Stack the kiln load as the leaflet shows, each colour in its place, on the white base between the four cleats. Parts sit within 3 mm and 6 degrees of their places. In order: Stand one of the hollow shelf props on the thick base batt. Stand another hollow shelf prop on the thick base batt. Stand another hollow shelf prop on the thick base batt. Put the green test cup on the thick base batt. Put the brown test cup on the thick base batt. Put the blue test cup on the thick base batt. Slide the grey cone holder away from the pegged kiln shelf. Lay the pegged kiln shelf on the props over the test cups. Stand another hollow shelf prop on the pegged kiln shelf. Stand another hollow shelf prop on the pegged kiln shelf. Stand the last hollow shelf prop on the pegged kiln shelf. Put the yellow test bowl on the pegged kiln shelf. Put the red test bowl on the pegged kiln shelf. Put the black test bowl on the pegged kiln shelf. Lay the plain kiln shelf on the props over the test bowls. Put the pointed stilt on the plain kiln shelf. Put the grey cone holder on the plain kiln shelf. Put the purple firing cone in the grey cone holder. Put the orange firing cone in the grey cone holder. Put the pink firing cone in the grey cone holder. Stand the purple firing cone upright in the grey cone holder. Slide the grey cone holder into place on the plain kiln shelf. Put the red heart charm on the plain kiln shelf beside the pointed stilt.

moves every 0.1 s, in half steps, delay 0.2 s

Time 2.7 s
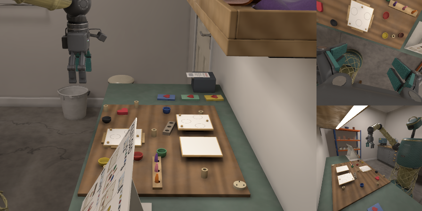C522 R440595544500600499504500400112e347508474

hold
R500494500
R500482500e500482500
R499466502e500464500
R499452502e500454500
R499446502e499454502
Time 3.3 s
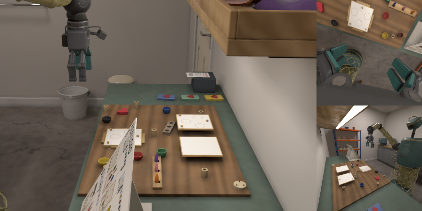C522 R441591543500600500504500400112e347505474

R500448500e499454502
R500456500e500456500
R500458502e502458500
R500458502e500458500
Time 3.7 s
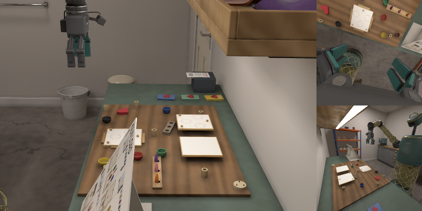C522 R440580544500600500504500400112e346495474

R500462500e502460500
R500476500e504466499
hold
hold
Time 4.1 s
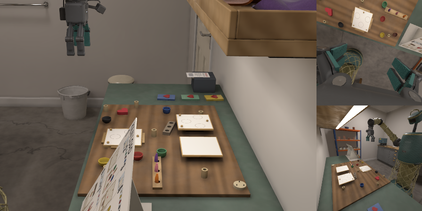C522 R440573544500600500504500400112e347488474

hold
hold
R499496502
B502500500
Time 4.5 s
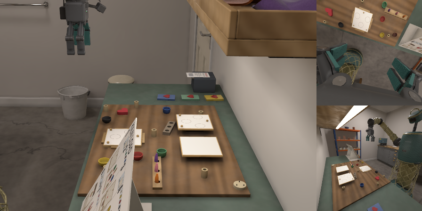C522 R441573543500600500504500400112e347486474

B511500500
B525500500
B539500500
B549500500
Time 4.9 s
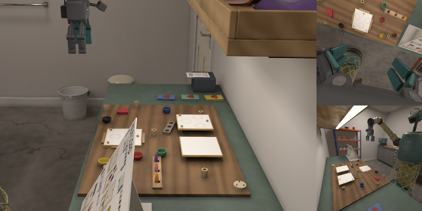C522 R445572544500600500504500400112e352486474

B553500500
B551500500
B544500500
B533500500
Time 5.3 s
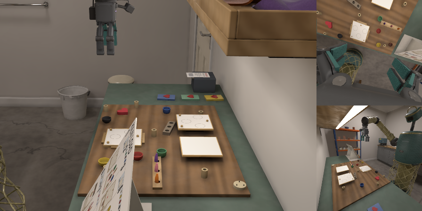C522 R467573545500600500504500400112e373486475

B517500500
hold
hold
hold
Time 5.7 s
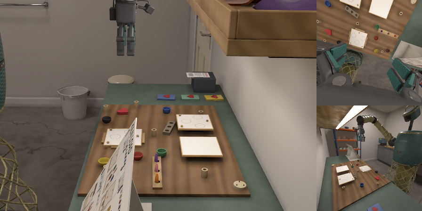C522 R476573545499600500504500400112e382486475

hold
hold
hold
hold
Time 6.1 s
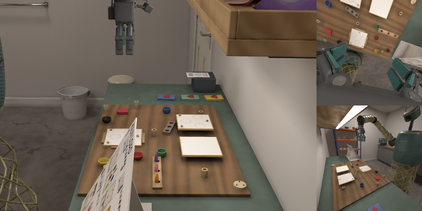C522 R476573545499600500504500400112e382486475

hold
hold
R506518509500500500495
R512538518500500500484
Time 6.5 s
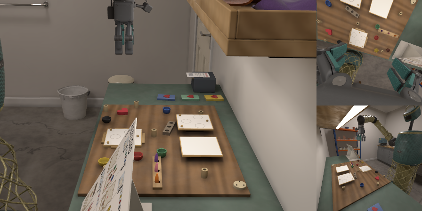C522 R476573545500600500504500400112e382486475

R521564530
R527580537500500500488e554518528
R530588538e561524531
R530588538501502498488e561526533
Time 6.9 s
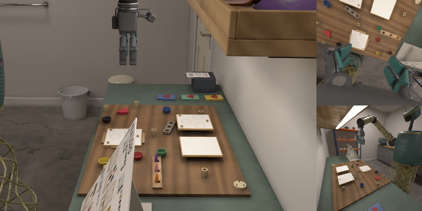C522 R480585551499600499504499400086e391488480

R530590540e562528537
R531590542500502500488e563530541
R530590540500500500500e562534543
R530590540501500498488e559536541
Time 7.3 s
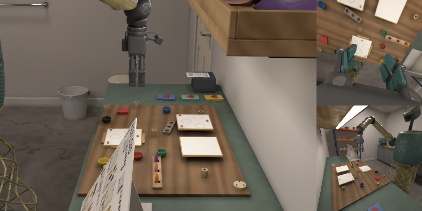C522 R486604559499600499503499400063e404494489

R530590538e560538543
R530590538500500498489e560542545
R530592540e558546546
R530590540501502498491e556548546
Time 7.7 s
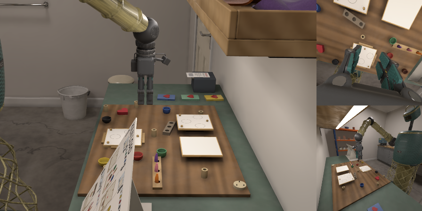C522 R492624567499600499503499400041e417502498

R527582535e549546542
R521572528e541544535
R512554518
R506534509
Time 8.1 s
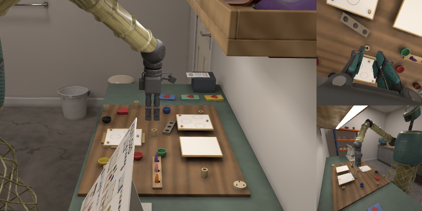C522 R498642574500600500502500400032e428512507

R503514503
R498506500500500500500
R498502500
hold
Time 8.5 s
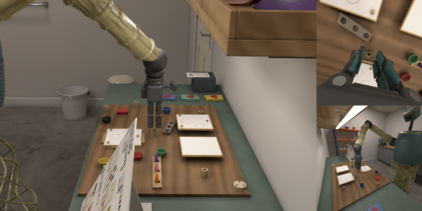C522 R499647576500600500502500400032e430515509

hold
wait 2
R500516502
R500532502
R500540502
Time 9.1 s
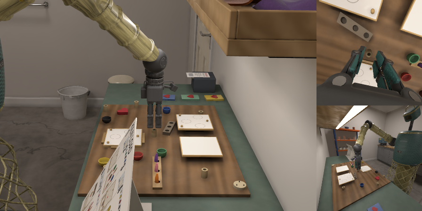C522 R499647576500600500502500400032e431516510

R502534501e514522505
R500522500
R498512500
hold
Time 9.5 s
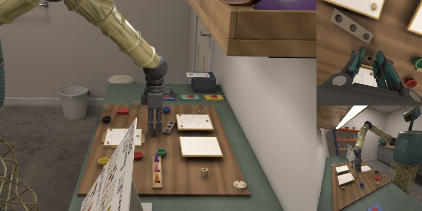C522 R499655576500600500502500400032e434520511

hold
R500498500500500500480
hold
hold
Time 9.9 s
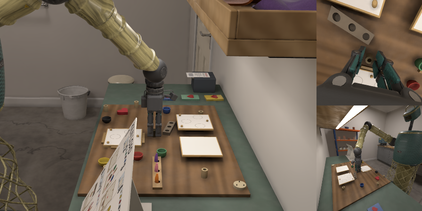C522 R499656576500600500502500400032e434520511

hold
hold
hold
R491482496500500500494
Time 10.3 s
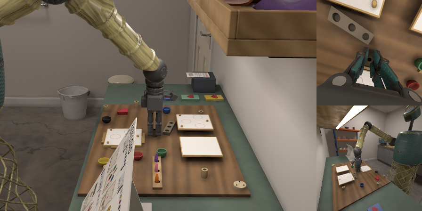C522 R499656576500600500502500400016e434520511

R477464491
R452454480e466456469
R434460472e458454463
R438478474e464462468
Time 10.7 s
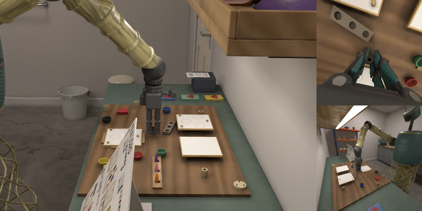C522 R496651574500600500502500400015e429514508

R455494482e478480478
R477506491e494494491
R493510497e502502500
R498508500e502504501
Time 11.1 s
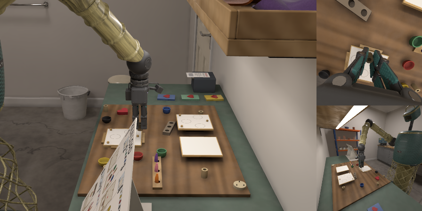C522 R484647570500600500502500400015e424509503

R500504500e502502501
hold
hold
hold
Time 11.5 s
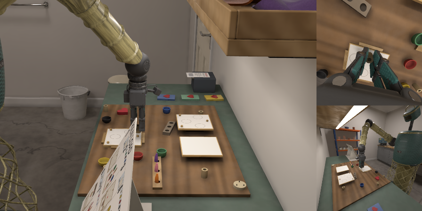C522 R484649569500600500502500400015e425509503

hold
R498510500
R498520500
R498522500
R500516502
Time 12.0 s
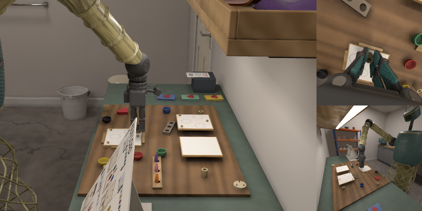C522 R484650569500600500502500400015e425510504

R500510502
R500506500500500498512
hold
hold
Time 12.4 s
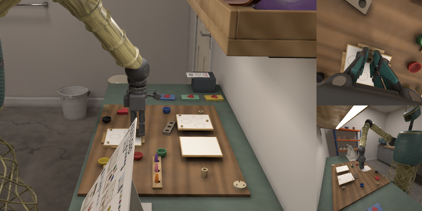C522 R484653569500600500502500400015e427511505

hold
hold
hold
R503476503e491496490
R509454510
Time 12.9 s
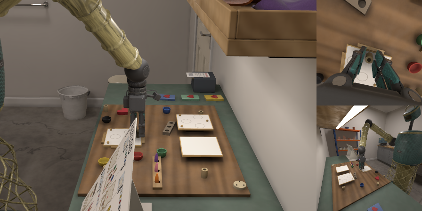C522 R484654569500600500502500400028e427511505

R532444530
R557450550500500500504
R577472564e531522546
R584492569e544540555
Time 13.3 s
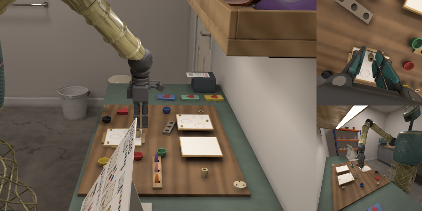C522 R488644573501600500502500400028e425509505

R584504569e546546565
R584506570e545548569
R585506572e544552572
R587506572e540556575
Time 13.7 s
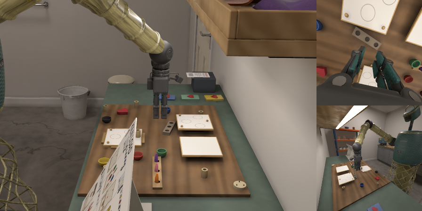C522 R508643590500600500502500400032e435518521

R586508570e537558580
R584508570e535564580
R585506572
R584508570
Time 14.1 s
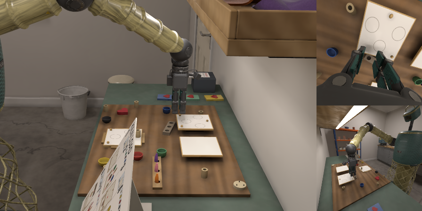C522 R527644605499600500502500400032e444531537

R582510567
R572512561
R549516542
R528518522
